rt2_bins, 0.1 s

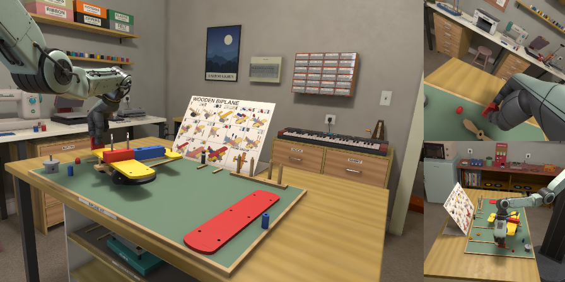R 691 -266 87, -12 8 -99, 93 36 -8, 0, tips 19 45 148, 21 70 150, 8 53 77, -14 51 68. Base. Camera -401 -254 332, 89 -41 -22, -41 -91 5

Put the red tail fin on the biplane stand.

0 125 121 132 127 138 108 255 128 128 128 128 128 128 128 128 128 128 128 128 128 128 128
